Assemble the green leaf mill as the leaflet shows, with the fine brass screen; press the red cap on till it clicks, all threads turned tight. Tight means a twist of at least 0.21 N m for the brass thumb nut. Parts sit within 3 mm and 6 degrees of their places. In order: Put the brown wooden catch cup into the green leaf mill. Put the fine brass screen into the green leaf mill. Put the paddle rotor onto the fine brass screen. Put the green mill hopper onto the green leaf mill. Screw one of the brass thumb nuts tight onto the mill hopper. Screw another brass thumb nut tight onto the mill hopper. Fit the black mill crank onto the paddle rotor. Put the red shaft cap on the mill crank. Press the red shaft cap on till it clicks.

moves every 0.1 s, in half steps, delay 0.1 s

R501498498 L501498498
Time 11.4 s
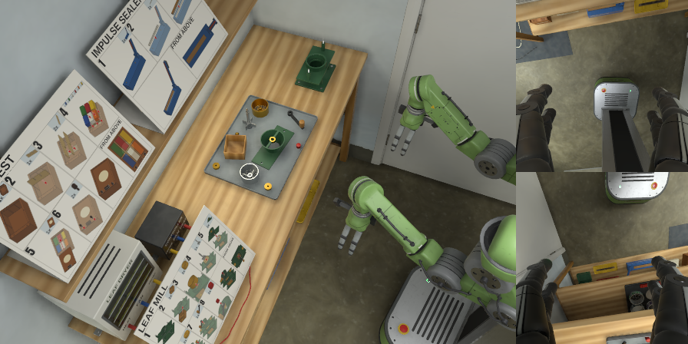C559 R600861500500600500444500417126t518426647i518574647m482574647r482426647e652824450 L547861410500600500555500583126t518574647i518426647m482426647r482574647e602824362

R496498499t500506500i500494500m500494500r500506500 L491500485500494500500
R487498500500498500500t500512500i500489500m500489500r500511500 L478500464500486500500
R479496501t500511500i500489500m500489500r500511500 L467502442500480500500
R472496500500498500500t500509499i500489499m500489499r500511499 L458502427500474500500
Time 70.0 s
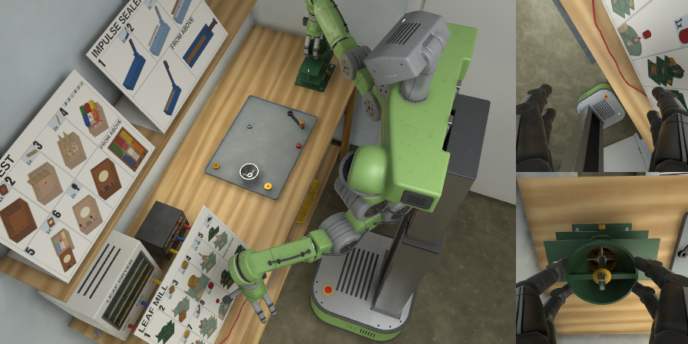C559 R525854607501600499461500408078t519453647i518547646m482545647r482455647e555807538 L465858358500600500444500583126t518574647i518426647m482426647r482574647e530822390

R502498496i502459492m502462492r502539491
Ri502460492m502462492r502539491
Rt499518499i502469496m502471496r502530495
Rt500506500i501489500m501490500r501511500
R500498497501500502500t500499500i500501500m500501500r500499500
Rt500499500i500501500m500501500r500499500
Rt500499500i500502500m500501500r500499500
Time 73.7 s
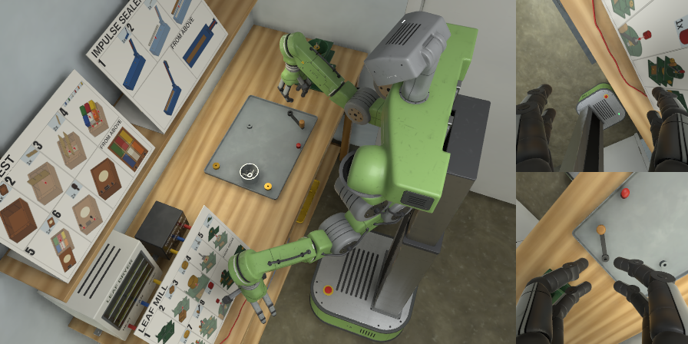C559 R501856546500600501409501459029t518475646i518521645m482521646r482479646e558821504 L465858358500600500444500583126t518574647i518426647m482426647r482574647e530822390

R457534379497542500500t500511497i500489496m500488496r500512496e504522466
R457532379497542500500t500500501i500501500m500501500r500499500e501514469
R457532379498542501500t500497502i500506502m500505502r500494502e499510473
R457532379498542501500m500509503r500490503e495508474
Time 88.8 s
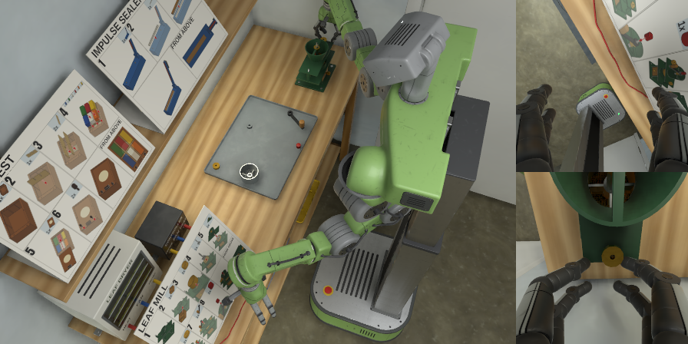C559 R541862633500600499408500540035t518478647i518528647m482523647r482477647e560804557 L465858357500600501444500583126t518574647i518426647m482426647r482574647e530823390

R438496492i500496499
R446492451i500499500
R481494426
R508500420t502508499
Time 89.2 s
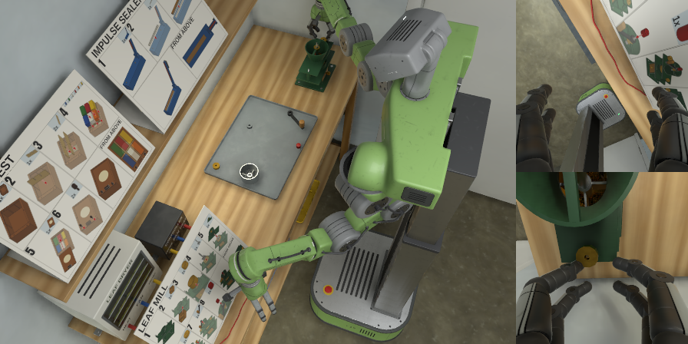C559 R533862633500600500408500540040t516466648i518522646m482523647r482477647e555802559 L466858359500600500444500583126t518574647i518426647m482426647r482574647e529823390

R542498457t502511498i500501500
R564498501t500503500
R553500545t500499500
R524502570499500498500t500499500
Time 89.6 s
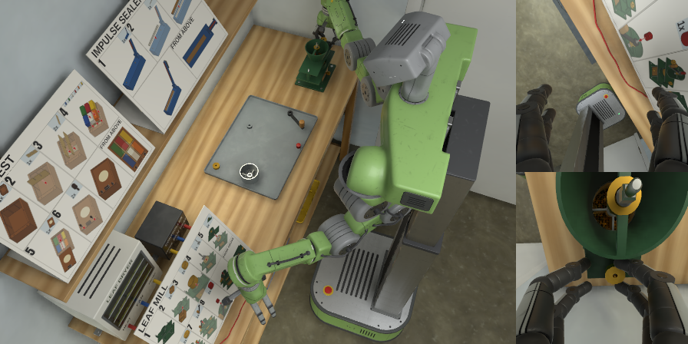C559 R539862625499600500408499540033t519478647i518527647m482525647r482477647e560809551 L465858357500600501444500583126t518574647i518426647m482426647r482574647e529823390

R491502570t500499500i500490499
R454502538i500488498
R438496492i500496500
R443492450i500499500
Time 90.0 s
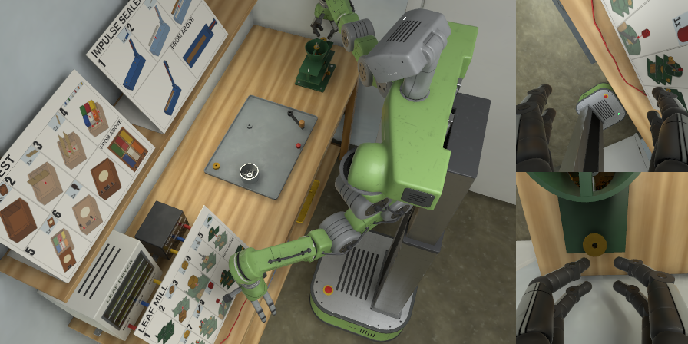C559 R535863637500600499408500540029t519477647i518522646m482523647r482477647e557799562 L466858359500600500444500583126t518574647i518426647m482426647r482574647e529823390

R479494428i500501500
R510498419t502509498
R545496457t502512498
R564500501t500503499
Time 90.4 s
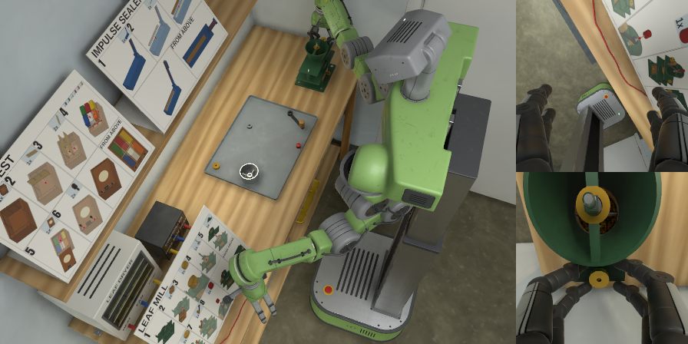C559 R534862624500600501408499540030t518477647i518523646m482523647r482477647e556809552 L465858357500600500444500583126t518574647i518426647m482426647r482574647e529823390

R551502546t500499500e518464536 Le501502502
R524502570 Le500496500
R491500570i500491499
R455502540i500488498
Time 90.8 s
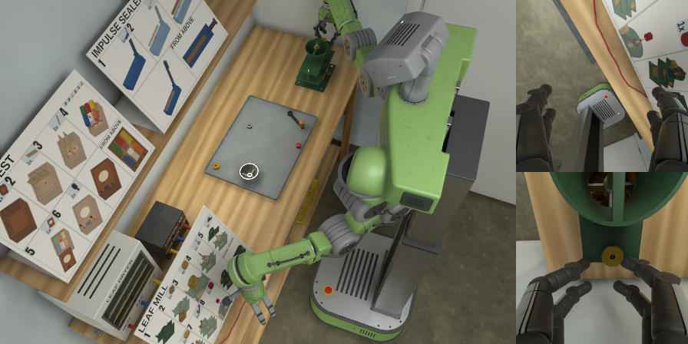C559 R541863633500600500408500540035t518477646i518528647m482523647r482477647e560804557 L465858357500600500444500583126t518574647i518426647m482426647r482574647e530822390

R438496492i500496499
R445492452i500499500
R479494428
R510498419t502509498
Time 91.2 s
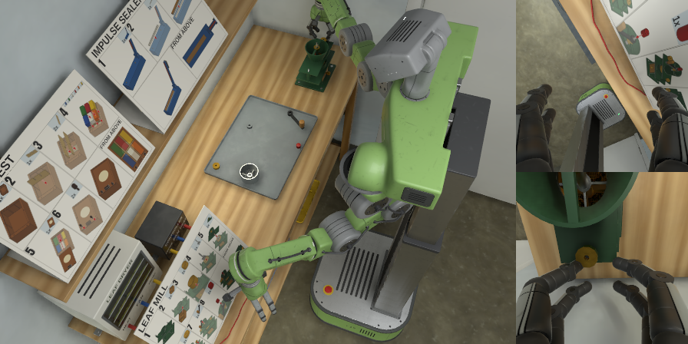C559 R532863633501600500408500540040t516466648i518522646m482523647r482477647e555802559 L466858359500600500444500583126t518574647i518426647m482426647r482574647e530822391

R545496457t502512498i500501500
R564500504t501503500
R553502545
R524502567
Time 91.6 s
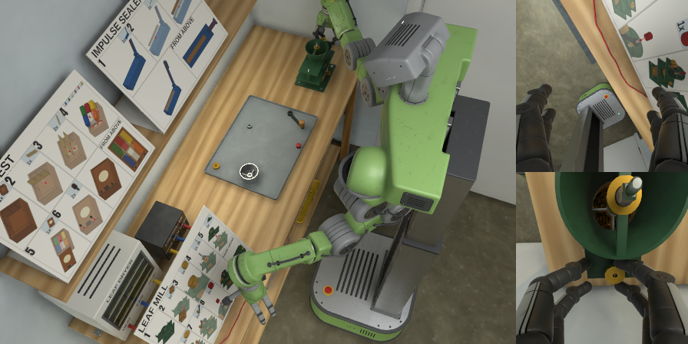C559 R539862625499600500408499540033t519478646i518528647m482524647r482477647e560809551 L465858357500600501444500583126t518574647i518426647m482426647r482574647e530822390

R490502569t499499500i500490499
R453500541i500487498
R438496492i500496499
R445494452i500499500
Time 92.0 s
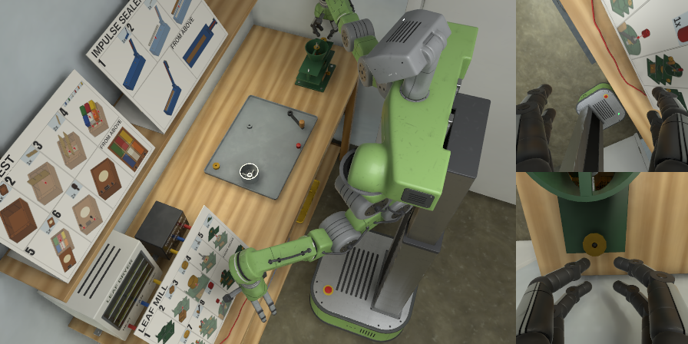C559 R535863637500600499408501540029t518477647i518522646m482523647r482477647e557799563 L466858359500600500444500583126t518574647i518426647m482426647r482574647e530822390

R484494434
R510498429t503508498
R517496456t502511498i500501500
Rt501503499
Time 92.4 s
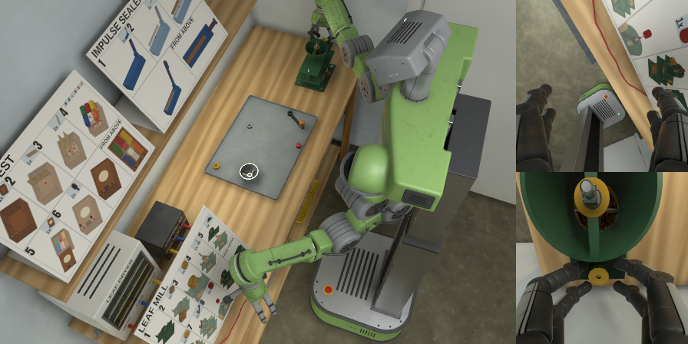C559 R534862625500600501408500540030t518476647i518522647m482523647r482477647e556808553 L466858357500600500444500583126t518574647i518426647m482426647r482574647e529822390

hold
Rt500499500
hold
hold
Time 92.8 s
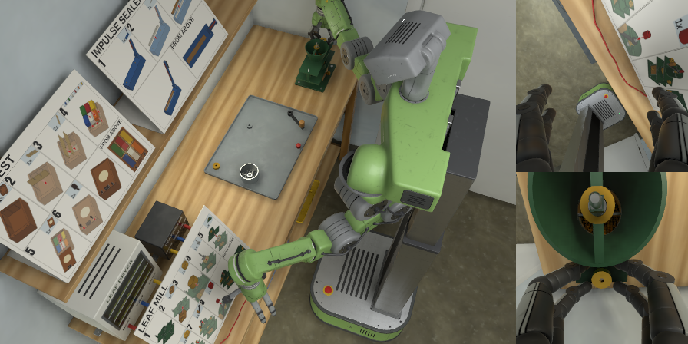C559 R534863625500600500408500540029t519478646i518523647m482523647r482477647e557809552 L465858358500600500444500583126t518574647i518426647m482426647r482574647e530822390

R502496493
R504496495
hold
hold
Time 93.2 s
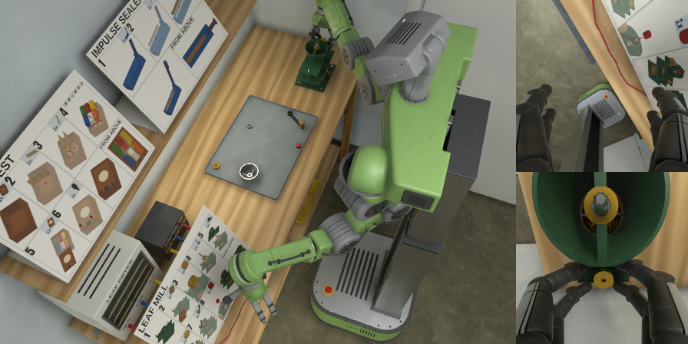C559 R534862625500600500408500540030t519477646i518523647m482523647r482477647e557809552 L465858358500600500444500583126t518574647i518426647m482426647r482574647e530822390

hold
R531498504
R558498513
R547498537e518470529
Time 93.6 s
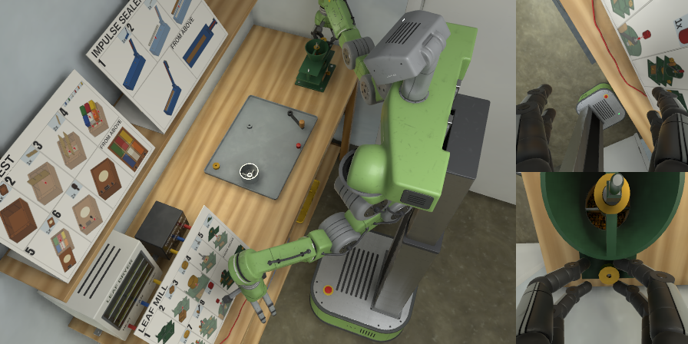C559 R538863626500600500408500540033t519477646i518526647m482523647r482477647e558809552 L465858358500600500444500583126t518574647i518426647m482426647r482574647e530822390

R525498564i500492499e502444554
R488500563i500483497
R453500537i500487498
R438496495i500497499
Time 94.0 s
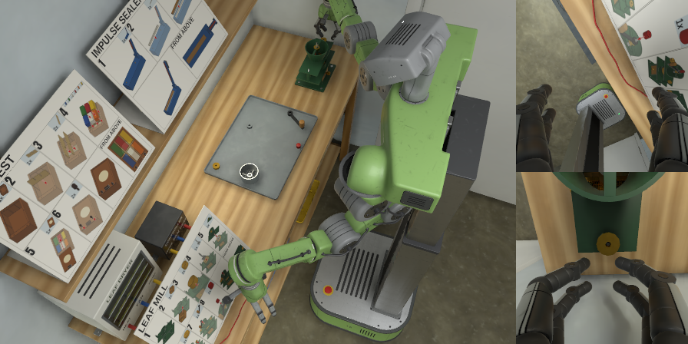C559 R539863637500600499408500540030t519477646i518523646m482523646r482477647e559800561 L466858358500600500444500583126t518574647i518426647m482426647r482574647e530822390

R448494457i500501500
R487496431
R518500420
R545496454t502509499
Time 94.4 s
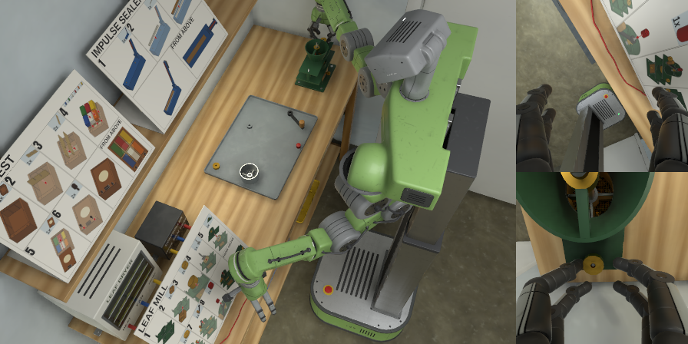C559 R534863629500600500408500540033t518473647i518522646m482523646r482477647e556804556 L465858359500600500444500583126t518574647i518426647m482426647r482574647e529822390

R560498499t500503500
R544502544t500501500
R524504573t500499500
R491502570t500499500i500485498
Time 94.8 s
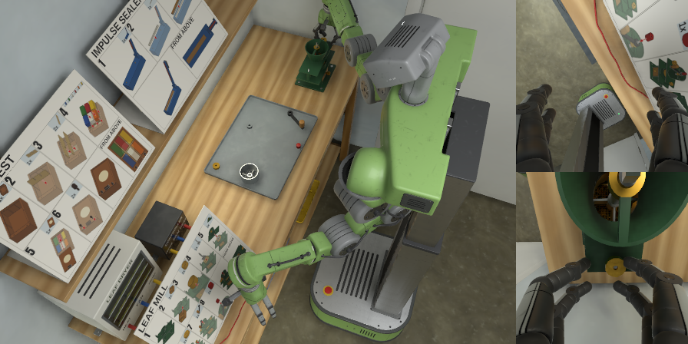C559 R540862630500600500408500539041t519478647i518535648m482523647r482477647e560807554 L465859356500600501444500583126t518574647i518426647m482426647r482574647e530822390

R454500538i500488498
R441494493i500497500
R451492454
R487496431i500502501
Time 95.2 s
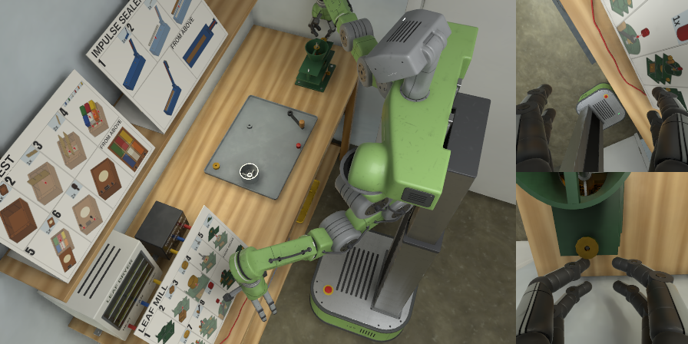C559 R534863636501600500408501540029t518476647i518521646m482523647r482477647e556799562 L466858359500600500444500583126t518574647i518426647m482426647r482574647e530822391

R517500421
R545498454t502509498i500501500e529524462 Le501502502
R560498502t500502499
R546500546
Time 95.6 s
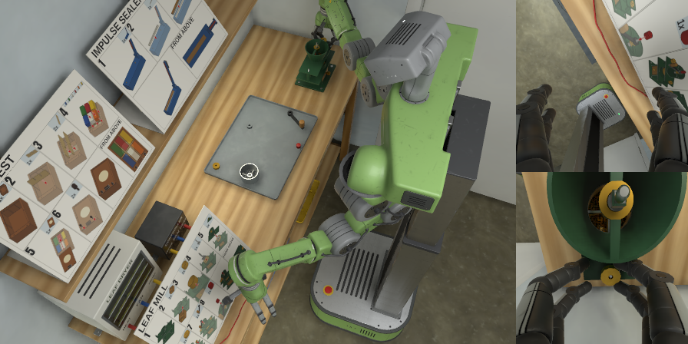C559 R538862625500600501408499540030t519477646i518524647m482524647r482477647e559809551 L465858357500600500444500583126t518574647i518426647m482426647r482574647e530823390

R525502572t500499500
R491500570i500486498
R455502540i500486498
R442496497i500496499
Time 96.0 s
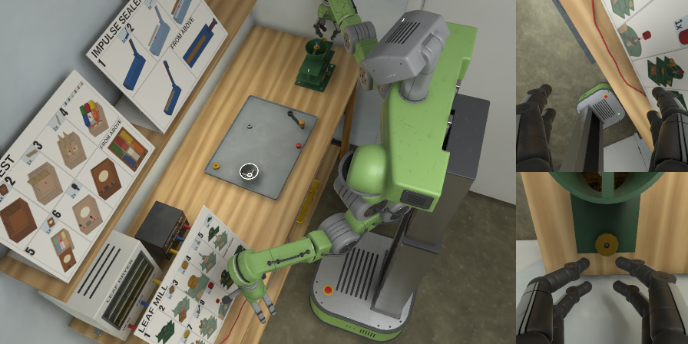C559 R539863637500600499408500540031t519477646i518524647m482523647r482477647e559800561 L465858358500600500444500583126t518574647i518426647m482426647r482574647e529822390

R450492455i500501500
R485494433i500502500
R511500423t501502500
R515500450t502507499
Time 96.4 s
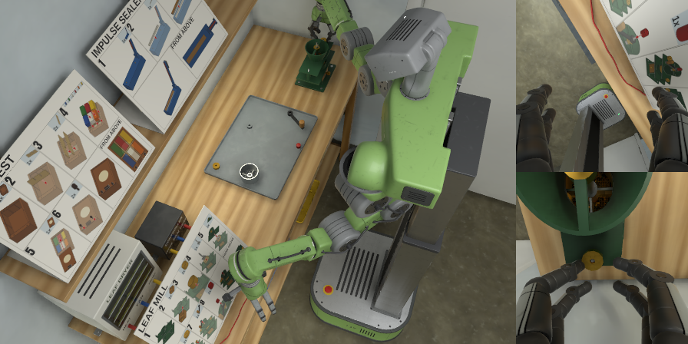C559 R534863630500600500408500540034t517472647i518522646m482523647r482477647e556804557 L465858359500600500444500583126t518574647i518426647m482426647r482574647e529823390

R515496496t501503500
R511500524
R511504530
R508500519
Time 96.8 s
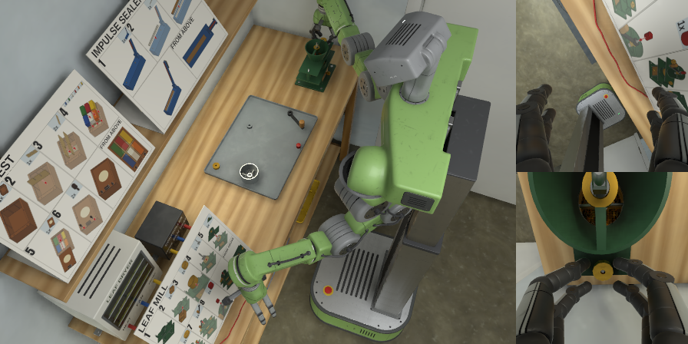C559 R535862629500600500408500540029t519478647i518522646m482523647r482477647e557806554 L465858357500600500444500583126t518574647i518426647m482426647r482574647e530823390

R505498504
hold
hold
hold
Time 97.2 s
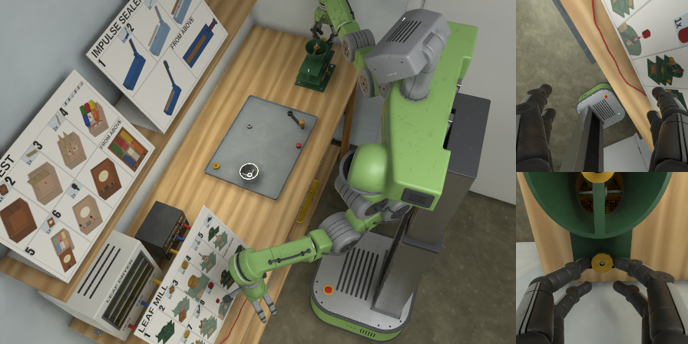C559 R536863631500600500408500540029t519478647i518522646m482523647r482477647e558805556 L465858358500600500444500583126t518574647i518426647m482426647r482574647e530823390

hold
R500500500
R500500500
hold
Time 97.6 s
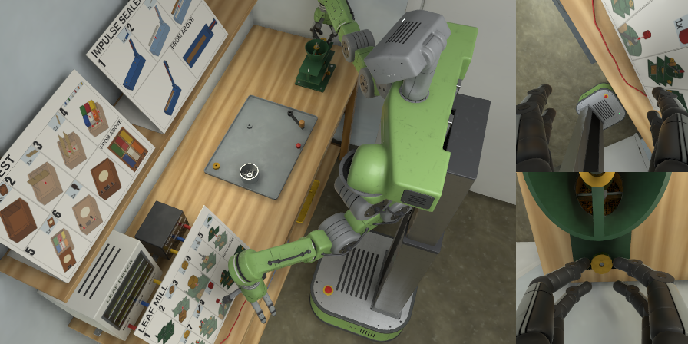C559 R536863630500600500408500540029t519478647i518523646m482523647r482477647e558805556 L465858358500600500444500583126t518574647i518426647m482426647r482574647e530823390

hold
hold
R500498497500492500500t500506500i500496500m500495500r500505500
R499498498500484500500
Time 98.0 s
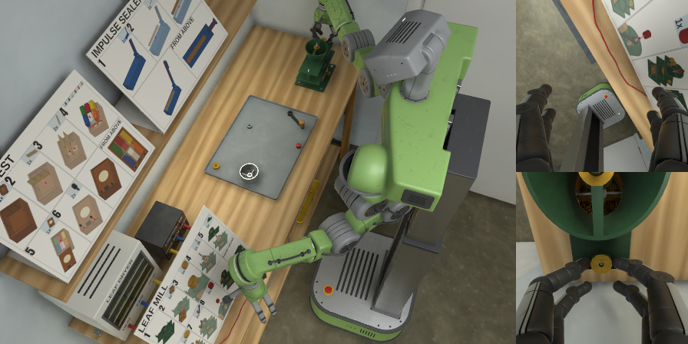C559 R536863630500600500408500540029t519478647i518522646m482523646r482477647e558805556 L465858358500600500444500583126t518574647i518426647m482426647r482574647e530823390

R499498498500482500500t500506500i500496500m500495500r500505500
R499498498501482502500t500500499i500501500m500495500r500505500
R499498498501488502500t500506498i500494498m500495498r500506498
R500498497500496500500t500516493i500480492m500482492r500519492
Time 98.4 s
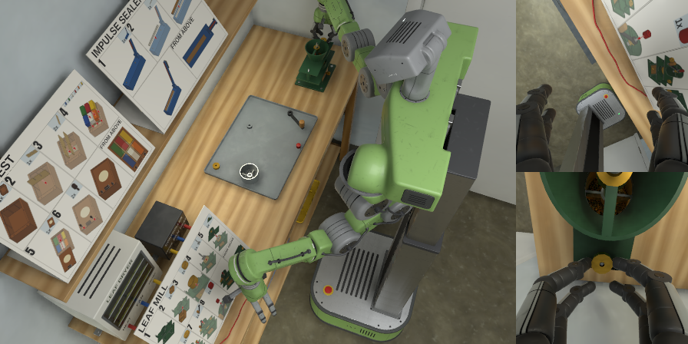C559 R536863631500600500404500527025t519480647i518521647m482517647r482484647e557804556 L465858358500600500444500583126t518574647i518426647m482426647r482574647e530823390

Rt500525489i500467485m500471485r500529484
Rt500527487i500464481m500472484r500528483
Ri500465482m500479488r500521487
Rt500525489i500467484m500481490r500519490
R500496497500506500500t500524489i500469485m500483491r500518490
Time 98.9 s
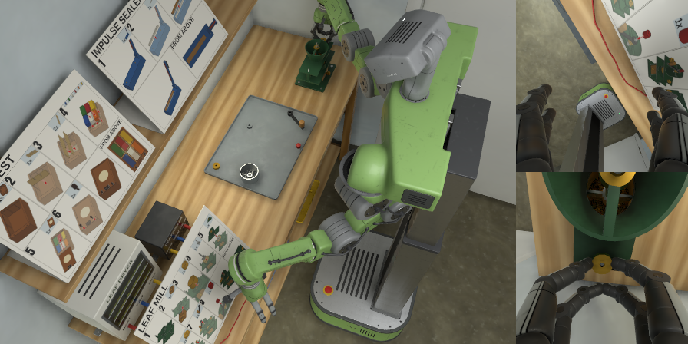C559 R536863631500600500404500527020t519483646i518518646m482505641r482495642e557804556 L465858358500600500444500583126t518574647i518426647m482426647r482574647e530823390

R502496496500514500500t500523490i500470486m500484492r500517491
R502496496500522500500t500522490i500471486m500485492r500516491
R505496496500530500500t500521491i500472488m500486493r500514493
R505496496500536500500t500521491i500473488
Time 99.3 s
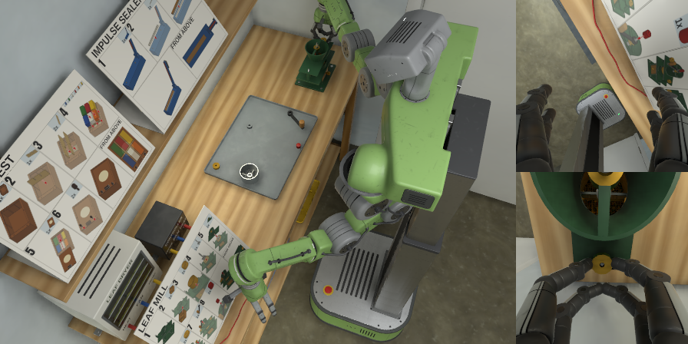C559 R536863630500600500407500537020t518482647i518519646m482506642r482495642e557805556 L465858358500600500444500583126t518574647i518426647m482426647r482574647e530823390

R506496495501538502500t501520491m500487493r500513493
R506496495501538502500i500474489m500488494
R505498496500534500500t502520492r500512494
R502498496500522500500i499475489
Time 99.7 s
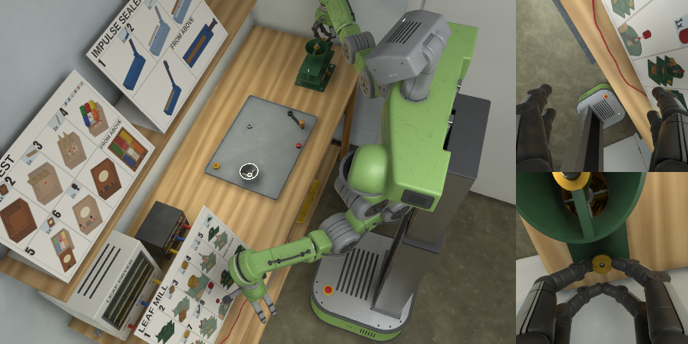C559 R537863630500600500420500560021t517482647i518519646m482506642r482495642e558807556 L465858358500600500444500583126t518574647i518426647m482426647r482574647e530823390

Rt502519492i499475489m500489495
hold
Ri499476490m500490495r500511495
Rt501514494i499482493m500492496r500508496
Rt500505498i500494498m500497499r500503499
Rt500499500i500501500m500501500r500499500
Rt500499500m500501500r500499500
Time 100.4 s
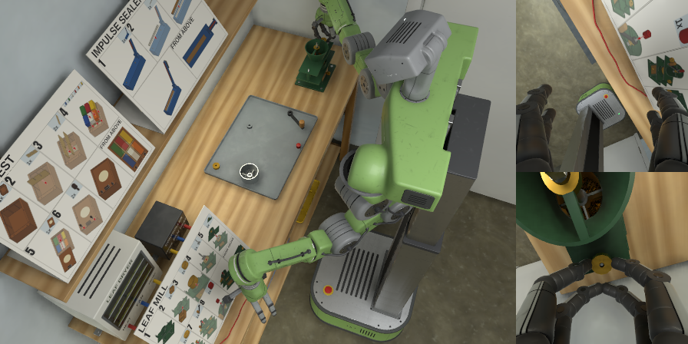C559 R537863630500600500423500564022t517481647i518519646m482506642r482494643e558807556 L465858358500600500444500583126t518574647i518426647m482426647r482574647e529823390

Rt501499500i500502500m500502500r500498500
Rt500499500i500502500m500502500r500498500
Rt501496500i500506500m500508501r500492501
Rt501493499i500507500m500514502r500486502
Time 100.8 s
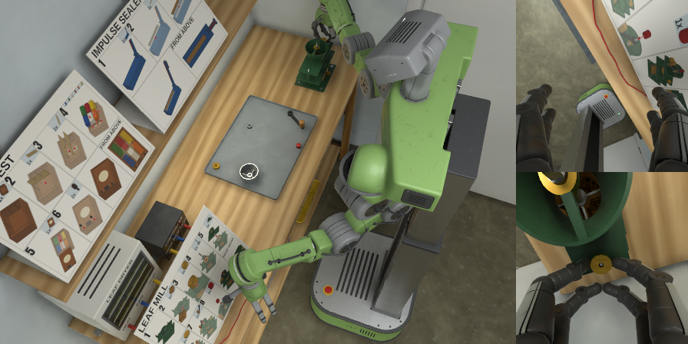C559 R537863630500600500424500565028t517478647i518522647m482509643r482492643e558807556 L465858358500600500444500583126t518574647i518426647m482426647r482574647e530823390

Rt501493499i500505500m500514503r500485503
Rt501498499i500501500m500511502r500488502
Rm500507502r500493502
hold
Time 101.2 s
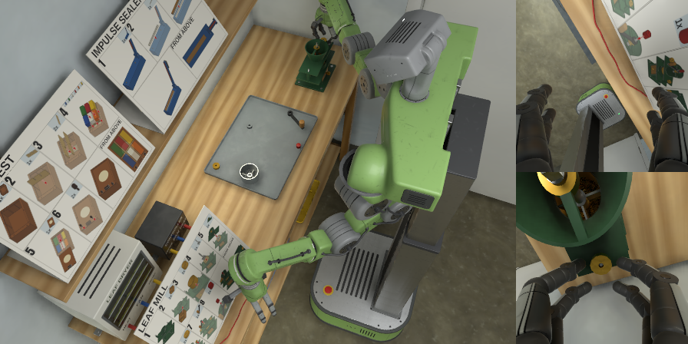C559 R537863630500600500424500565039t518472646i518527647m482523645r482476646e558807556 L465858358500600500444500583126t518574647i518426647m482426647r482574647e530823390

hold
Rr500499500
R503494498
R502476496
R499458496500496500500
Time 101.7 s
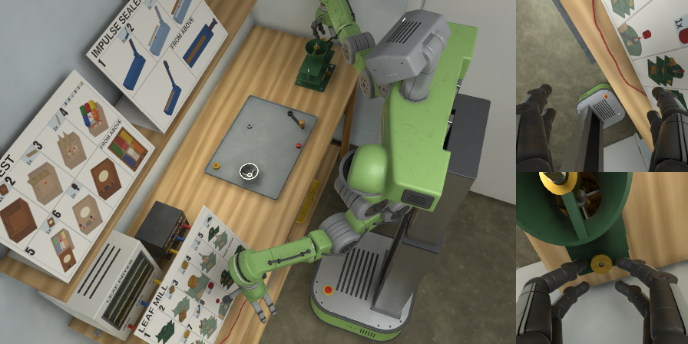C559 R537862630500600500424500565037t519473646i518526647m482526646r482474646e558807556 L465858358500600500444500583126t518574647i518426647m482426647r482574647e530823390

R489442483500482500500
R477432467500466500500
R462426448500446500500
R448428434499428498500
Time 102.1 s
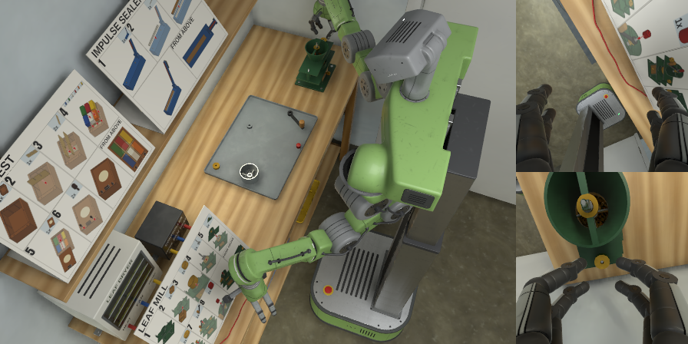C559 R534849625499600501414499550037t519473646i518526647m482526646r482474646e557803554 L465858358500600500444500583126t518574647i518426647m482426647r482574647e530823390

R442446426499418498500
R440466423499414498500
R441486421497414500500
R440498423497412500500
